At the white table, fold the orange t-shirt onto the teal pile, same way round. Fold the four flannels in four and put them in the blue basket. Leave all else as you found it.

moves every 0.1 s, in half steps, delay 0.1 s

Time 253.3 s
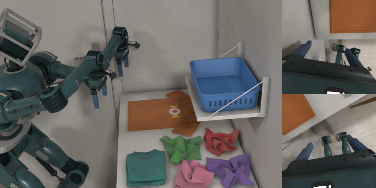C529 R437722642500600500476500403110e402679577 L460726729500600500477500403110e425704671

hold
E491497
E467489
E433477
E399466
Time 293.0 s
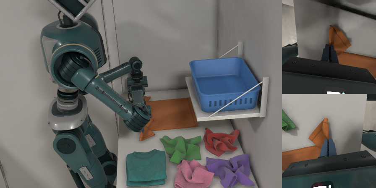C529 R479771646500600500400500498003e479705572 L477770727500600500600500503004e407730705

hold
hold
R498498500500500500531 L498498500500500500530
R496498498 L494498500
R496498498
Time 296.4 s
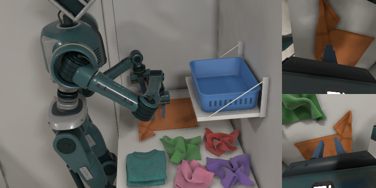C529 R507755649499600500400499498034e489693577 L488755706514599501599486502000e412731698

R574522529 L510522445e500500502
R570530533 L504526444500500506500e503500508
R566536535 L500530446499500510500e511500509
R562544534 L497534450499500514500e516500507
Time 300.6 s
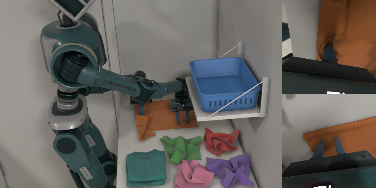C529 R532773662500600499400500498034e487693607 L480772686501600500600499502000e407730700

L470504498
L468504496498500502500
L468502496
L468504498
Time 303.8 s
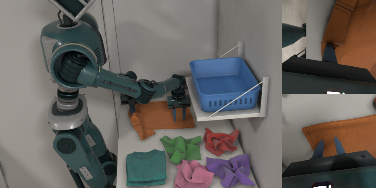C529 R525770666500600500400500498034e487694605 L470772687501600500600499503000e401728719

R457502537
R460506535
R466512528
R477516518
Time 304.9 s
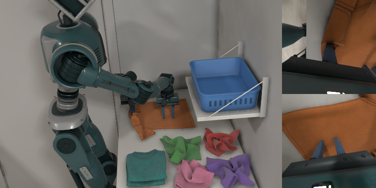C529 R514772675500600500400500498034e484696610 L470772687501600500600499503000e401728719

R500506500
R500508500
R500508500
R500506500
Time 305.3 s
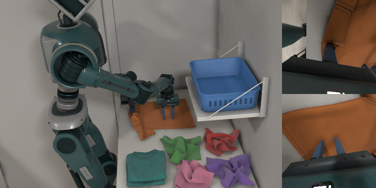C529 R514773675500600500400500498034e484696610 L470772687501600500600499503000e401728719

R500508500
hold
R500506500
hold
R500504500
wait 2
R502504500
R506504500 B497500500
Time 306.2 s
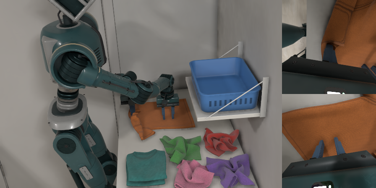C529 R515773675500600500400500498034e484696610 L470772687501600500600499503000e401728719

R512504499 B494500500
R518504499 B491500500
R522506499 B488501500
R526504500 B486501500
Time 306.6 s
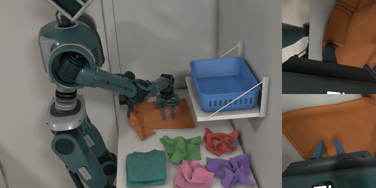C529 R515773675500600500400500498034e481695612 L466772687501600500600499503000e398728719

R528504500 B485501500
R528506500 B486500500
R526506500 B486500500
R524504500 B487500501
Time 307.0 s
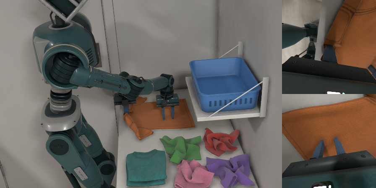C529 R514773675500600500400500498034e474693617 L460772687501600500600499503000e392728718

R522504500 B489501501
R516506499 B491501500
R512506501 B494500500
hold
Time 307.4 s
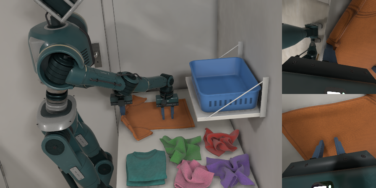C529 R514773676500600500400500498034e469690622 L456772687501600500600499503000e388728718

R500504498
hold
R500506498
hold
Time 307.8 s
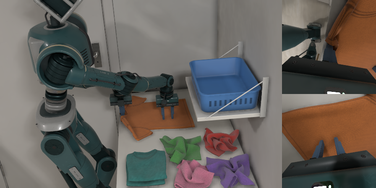C529 R514773675500600500400500497034e469690622 L456772687501600500600499503000e388728718

hold
hold
hold
L492500499
L480498499
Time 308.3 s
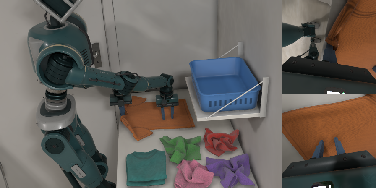C529 R514773675500600500400500498034e469690622 L456772687501600500600499503000e387727718

L468496500500500502500
L466492500
L476478498500502502500
L488464499
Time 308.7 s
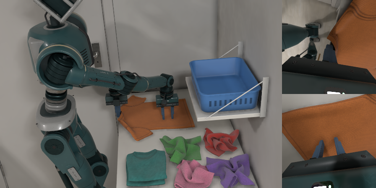C529 R514773675500600500400500498034e469690622 L449769686500600500600500502000e382726719

L498456498
L502456496500500498500
L512458495500500494500
L521462493501500490500
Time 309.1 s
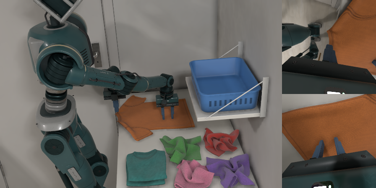C529 R514773675500600500400500498034e469690622 L450761686502600500600498502000e384727718

L531468492501500490500e526506498
L535472490501500490500
L541476491501500490500
L541482491499500490500
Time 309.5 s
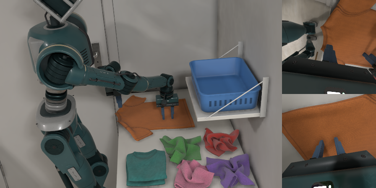C529 R514773675500600500400500498034e469690623 L457754684510600500599490502000e390728717

L535488492
L525492494500500496500
L514496497
L506500500500500498500
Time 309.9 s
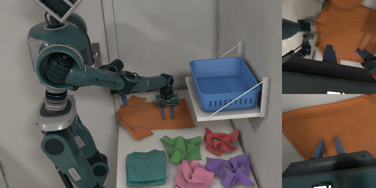C529 R514773675500600500400500498034e469690623 L462752683513599500599487502000e394729715

L502500500
hold
R500504498500500500492 L500500500
R498488494500498500500
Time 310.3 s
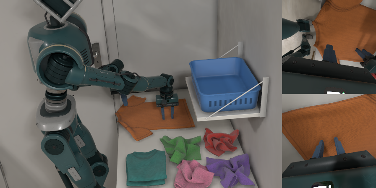C529 R514773675500600500400500498032e469690622 L462752683514599500599486502000e394729715

R495470486498496500500
R496448472498492500500
R495436462496484500500
R498438450494476498500
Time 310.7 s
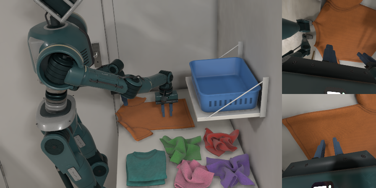C529 R513764670501600499400501491026e475690609 L462752683514599500599486502000e394729715

R498446444492470497500
R499452434492468497503
R501456428492466497500
R501462424490466497500
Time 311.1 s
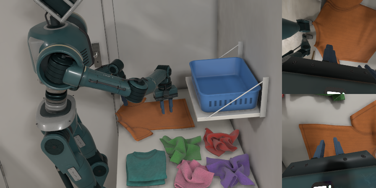C529 R513754657504600494405502469029e480686593 L462752683514599500599486502000e394729715

R501464422490466497500
R501468422490468499500
R504472420490468499500
R504478420492468497500
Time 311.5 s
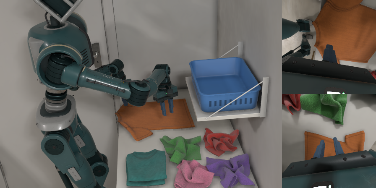C529 R513746639509599489417501445029e482681578 L462752683514599500599486502000e394729715

R503482424492466497500
R503486428492466495500
R505488432494468496500
R505492432494468494500
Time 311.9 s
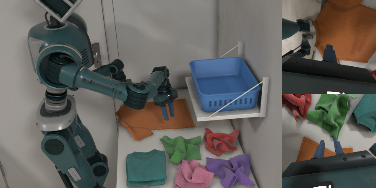C529 R514744626514598487430501428029e480676564 L462752683514599500599486502000e394729715

R507492432494466494500
R504492436496466494500
R504492436496468494500
R505494434496468494500
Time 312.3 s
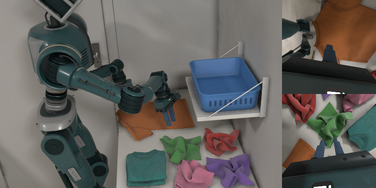C529 R515742612522597489450501414029e476672550 L462752683514599500599486502000e394729715

R507496434496466494500
R509496434496466494500
R506496438494468494500
R505498450496474496500
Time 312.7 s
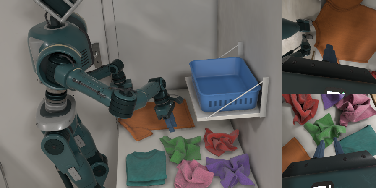C529 R517741599529595492472501404029e468669538 L462752683514599500599486502000e394729715

R504498466498482498500
R501500480498490498500
hold
hold
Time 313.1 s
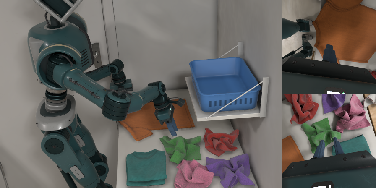C529 R517741594531595494481500402029e465667534 L462752683514599500599486502000e394729715

hold
B499499504
B497495517
B495489536
B493484552
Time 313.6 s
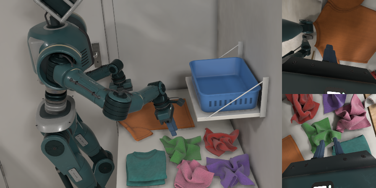C529 R518741597531595494483500401029e469667536 L460752684514599501599486505000e390729713

B491481562
B491480567
B491481563
B493484553
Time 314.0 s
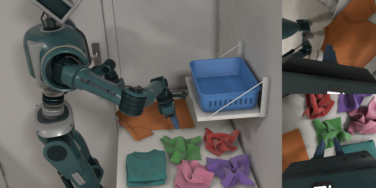C529 R522741611532595500501500400029e485667543 L449752687514599503596486523000e374729703

B495489537
B497495519
hold
B500500500
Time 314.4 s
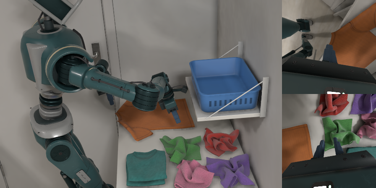C529 R522741619531595503510500401029e491667547 L444752688513599504594486531000e369729698

B500499502
B499499505
B499498507
B499498509
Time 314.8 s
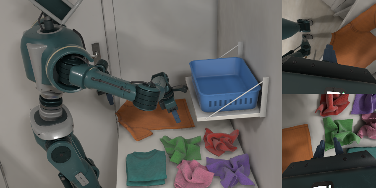C529 R522741620531595503511500401029e491667548 L443752688513599505594486532000e368729698

B499497510
B498497511
B498496512
B498496513
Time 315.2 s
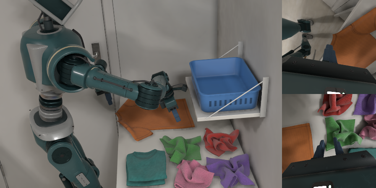C529 R523741622531595504514500401029e494667549 L441752688513599505593486535000e366729695

B498495514
B497495515
B497495517
B497496517
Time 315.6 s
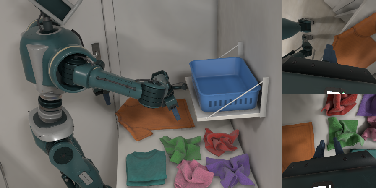C529 R523741626531595505518500402029e497667552 L439752688513599505591486539000e363729692

B498495518
B498495518
B497494518
B497495518
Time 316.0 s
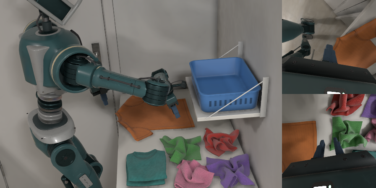C529 R522741631531595507524500403029e501667555 L435752688512599506589486544000e359729688

B497495518
B497495519
B497494518
B497494518
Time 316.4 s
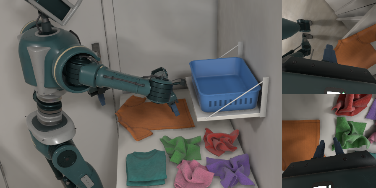C529 R522741635530595509529500404029e504667559 L432752688512599507587486548000e356729684

B498495517
B498496517
B498496516
B497496514
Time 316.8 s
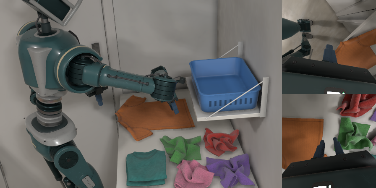C529 R521741640530595510534500406029e508667562 L428752688512599507584486553000e353729680

B498496513
B498496512
B498496512
B498497510
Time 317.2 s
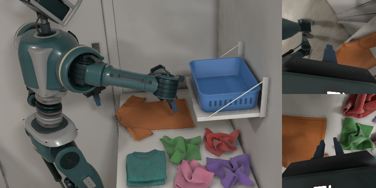C529 R521741643529595511537500407029e510667565 L426752687511599508582486556000e351729677

B499498509
B499498507
B499498506
B499499504
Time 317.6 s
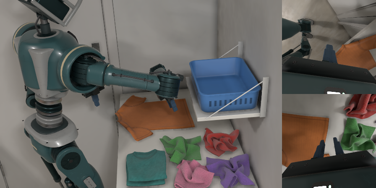C529 R520741645529595512539500408029e511667566 L425752687511599508581486558000e350729675

hold
hold
hold
hold
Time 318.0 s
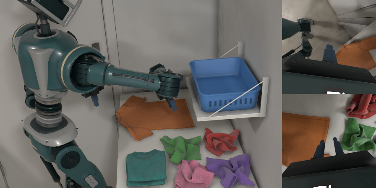C529 R520741645529595512540500408029e511667567 L424752687511599508580486558000e350729675

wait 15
E496501
E477503
E450505
E427507
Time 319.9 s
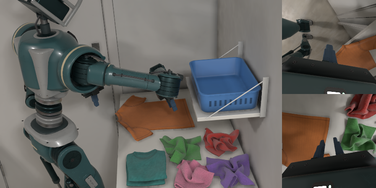C529 R520741645529595512540500408029e511667567 L424752687511599508580486558000e350729675

E425507
E445506
hold
hold
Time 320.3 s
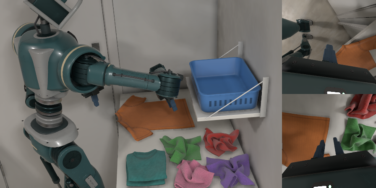C529 R520741645529595512540500408029e511667567 L424752687511599508580486558000e350729675

hold
hold
hold
hold
L510498501503506497528
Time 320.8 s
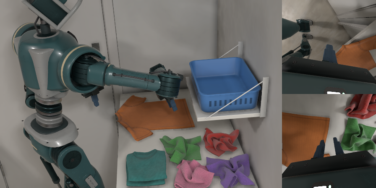C529 R520741645529595512540500408029e511667567 L424752687511599508580486558000e350729675

L523498501506512496500
R501500503500498500500 L540496501509520492500
L549496500512526489500
R501500503500496500500 L552494501515530488500
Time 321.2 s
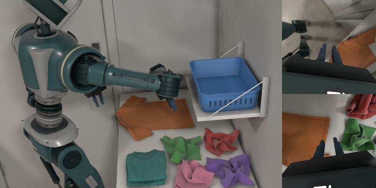C529 R520741645529595512540500408029e511667567 L432751687518598513586478546028e353729678

R501500503 L551494498515530488500
R503500503499498502500 L550492496513530487500
R503500503499498502500 L548494495513528487500
R503500503500496500500 L546494495513528487500
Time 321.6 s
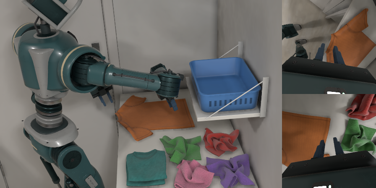C529 R521741646528595513542500409029e511667567 L443750687531594518592466521028e357729682

R503500503 L544492494515530488500
R503500503 L541494491514532490500e514494528
R503500503 L540494488513532492500e518494527
R503500503 L539494484512532496500e524494523
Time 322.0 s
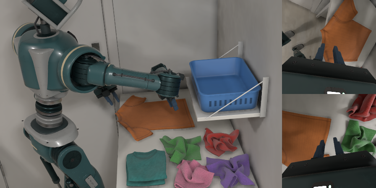C529 R521741646528595513543500410029e511667567 L451749685540590519591460499028e360728687

R503500503 L537494479512532496500
R503500503 L536492474512532496500
R503500503 L535492472514530496500
R503500503500502500500 L536492468514532496500
